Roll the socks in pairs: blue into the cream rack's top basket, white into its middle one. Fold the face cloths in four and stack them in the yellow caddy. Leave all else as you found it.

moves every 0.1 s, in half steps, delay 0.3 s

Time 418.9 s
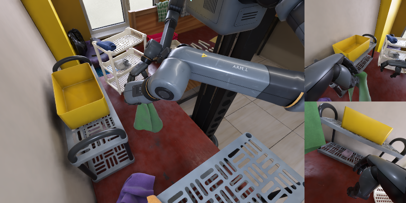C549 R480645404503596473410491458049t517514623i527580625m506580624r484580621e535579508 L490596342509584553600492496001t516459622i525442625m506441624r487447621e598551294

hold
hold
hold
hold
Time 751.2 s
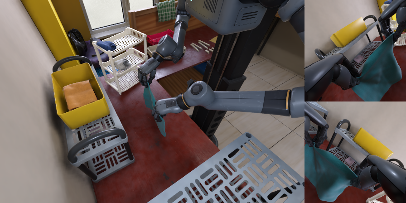C549 R490635395484597484418478447000t516538624i524551625m506550625r487548621e547584500 L507640350477597512597522507000t514463624i524449625m506446625r487452621e611561307

R466530490496500506500 L470530488499502507500
R467530492495500507500 L467528487500500509500
R466530490495500507500 L469528486500500509500
R466528490496500506500 L469528486499500507500
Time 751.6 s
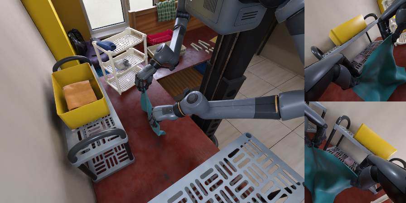C549 R484643392480596481419473448000t516538624i524551625m506550625r487548621e546586496 L501648347472595512596527506000t514463624i524449625m506446625r487452621e610570314

R463528489495500507500 L467528487499500507500
R463528489495500507500e487510478 L467528487499500507500
R464528491495500507500e484510477 L471530487499500507500
R464528491496500506500 L471530487499500507500
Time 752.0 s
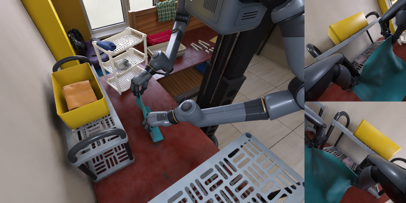C549 R478649390476595479420468449000t516538624i524551625m506550625r487548621e544588492 L494653345467594512595532506000t514463624i524449625m506446625r487452621e610577323

R464530491496500506500 L470530488500500509500
R464528491495500507500 L469528486500500509500
R471524494496500506500 L475522490498500505500
R479516495497500504500 L482514491497500504500
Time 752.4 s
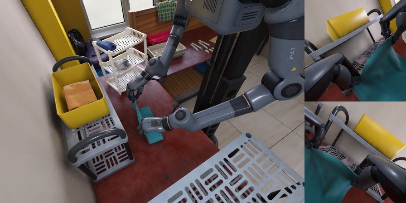C549 R470655388471593475422463450000t516538624i524551625m506550625r487548621e542590486 L487660342462592512593537505000t514463624i524449625m506446625r487452621e606587344

R489508496 L493508495499500503500
L499502498
hold
hold
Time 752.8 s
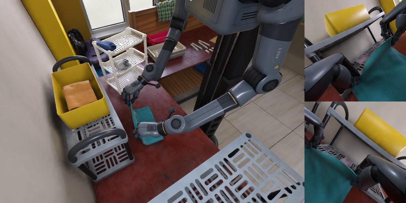C549 R464661385468591473424458450000t516538624i524551625m506550625r487548621e537592481 L481665340458590512591542505000t514463624i524449625m506446626r487452621e597592355

hold
R504502504497500504500 L507504501499500503500
R515508508496500506500 L515508504499502507500
R526514512495500509500 L524512508500502509500
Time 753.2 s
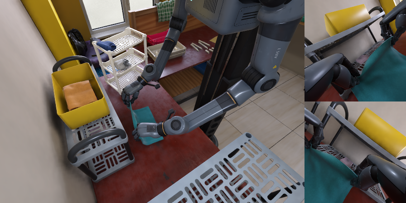C549 R464661385468591473424458451000t516538624i524551625m506550625r487548621e537592481 L481665340457590512590542505000t514463624i524449625m506446626r487452621e597592355

R532518515494500510500 L529514508499502512500
R535520516492498511500 L531520509500502513500
R533522513492498511500 L529520508500502513500e498498523
R533526513494498510500 L529522508499502512500e499498512
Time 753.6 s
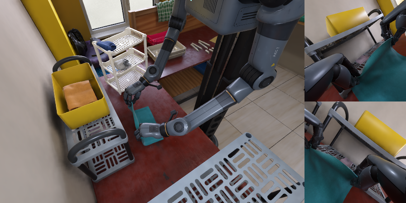C549 R467662386464589471426454452000t516538624i524551625m506550625r487548621e536591484 L484666341454588512589546504000t514463624i524449625m506446626r487452621e597592361

R533526513495498509500 L527522509500502509500m500508496e501500506
R532526511495498507500 L526520507499502507500e503500501
R532524511496498506500 L526518507499502507500
R533522513498500505500 L527518509
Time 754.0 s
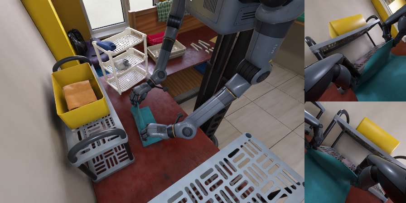C549 R475667390457583465430445454000t516538624i524551625m506550625r487548621e532589486 L491671343445582512583555502000t514463624i524448625m506446626r487452621e597591367

R533522513497500504500 L525516510500502504500
R526528512 L520518508
R515532508 L513522505501500502500
R505528502 L503518501e492504488
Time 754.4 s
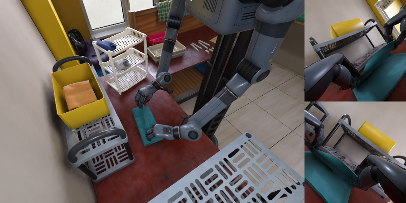C549 R481672392454581463433441455000t516538624i524551625m506550625r487548621e533590486 L495674345442580513581559501000t514463624i524448625m506446626r487452621e597591368

R499522498 L500514500e497502484
R497512499500500500500
L502502499
hold
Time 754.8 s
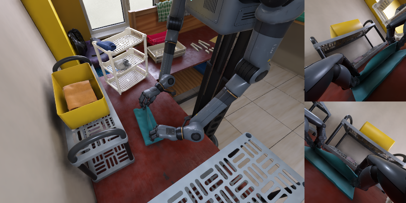C549 R484678393453580462434440456000t516538624i524551625m506550625r487548621e532591482 L498678346440579513580560501000t514463624i524448625m506446626r487452621e596592367

L500500500
Li499513495
R497498499t502513495i499494497m500499498r500505501 L497498499t504488495i500506497m500502497r500495501
R496496497t501498499i501508500m500511500r499514501 L496496500t503502499i501493500m500492499r499489500
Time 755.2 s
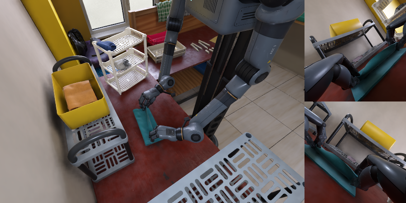C549 R484679393453580462434440456000t516538624i524551625m506550625r487548621e532591481 L499679346440579513580560501000t514463624i524448625m506446626r487452621e595592366

R496496497t501488500i501516501m500514500r498518501 L496496500t503511500i501484501m500488500r498477502
R496496497t500485500i502517500m500518500 L496496500t503513500i502482499m500486500r498482501
R496494497t500487500i501513499m500512499r499509499 L496494500i501485499m500490500r499489499
R495494498t500494500i501505499m500506499r499505499 L496494500t500505500i501494499m500495500
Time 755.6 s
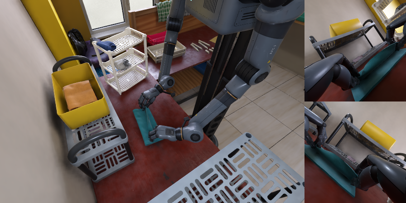C549 R484679393453580462434440456001t516538623i524555625m506555625r487556621e532591481 L498679346440579513580560501003t515464623i524446626m506443624r487446621e595592366

R496496497t500499500m500501500 L495496498i500499500
R496496496 L494496501
L496496500
R499498498 L498498501
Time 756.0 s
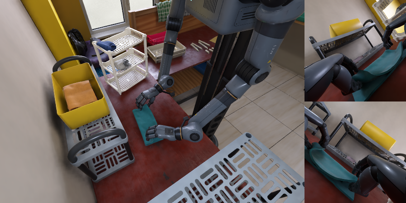C549 R483678392453580462434440456029t517524623i526569624m506570624r486568621e531591481 L497678346440579513580560501029t517476623i526430625m506431625r485431621e596592366

R500498500
hold
hold
hold
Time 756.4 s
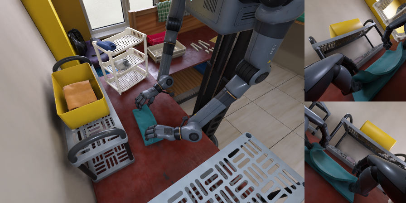C549 R482678392453580462434440456028t517524624i526569625m506569625r485569621e531591481 L496677346440579513580560501029t517476623i526431625m506430625r485431621e596592366

hold
R512498505 L512498501
R524498513 L528496502
R537494522 L545492505499500498500
R545486527502500499500 L554486505498498496500
R545476527505498493500 L551476504496496488500e567476509
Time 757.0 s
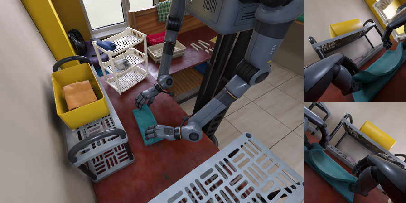C549 R484677392453580462433440456028t517524624i526569625m506569625r485569621e533591483 L498677346440579513580560501029t517476623i526431625m506430625r485431621e598591367

R534470523508496489500 L540470505495494480500e574470501
R516468519506496490500 L520466504495492476500e564472490
R503472516506498490500 L502468504494492474500
R498478514506498490500 L494470505494494474500
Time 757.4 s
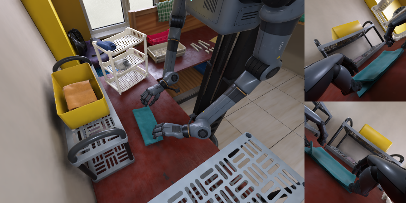C549 R492674397455582464432442454028t517524624i526569625m506569625r485569621e537589490 L507674347444582511582556502029t517476623i526431625m506430625r485431621e607588369

R496480515505498491500e521486525 L491470504494494474500
R496480515505500493500e523488520 L489472505495494476500
R496480515505500493500 L490472507495494476500
R495482513505500493500 L491474509496494473500
